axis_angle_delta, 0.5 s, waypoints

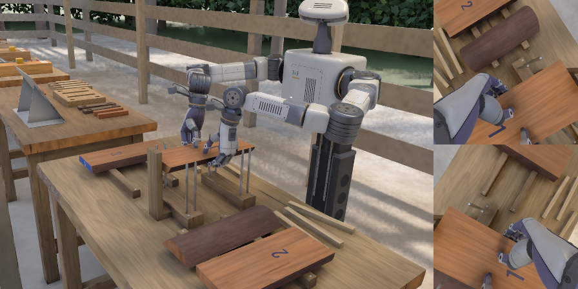R 612 -45 194, 21 67 -71, 4 -73 -68, 26, tips 15 28 124, 22 69 126, 4 69 126, -12 69 122, -27 67 109. L 612 47 192, 20 -69 -69, -6 -71 70, 27, tips 16 -28 124, 21 -70 126, 4 -69 126, -12 -68 122, -27 -66 110. Base. Camera 1307 1022 688, -56 -75 -35, -81 59 3

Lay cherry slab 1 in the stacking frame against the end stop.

right position: -0.1 0.2 -10.7; rotation: -0.58 -0.55 0.61 0.3; gripper: 1.1; thumb: -0.2 1.5 -0.4; index: -0.1 -1.3 -0.4; middle: 0.0 -0.8 -0.3; ring: 0.0 -0.4 -0.1; little: 0.0 -0.2 0.0
left position: 0.0 -0.3 -10.6; rotation: 0.63 -0.71 -0.31 0.3; gripper: 1.2; thumb: -0.2 -1.4 -0.4; index: -0.1 1.4 -0.4; middle: 0.0 0.6 -0.2; ring: 0.1 0.6 -0.2; little: 0.1 0.3 -0.1
base: 0.0 0.0 0.0
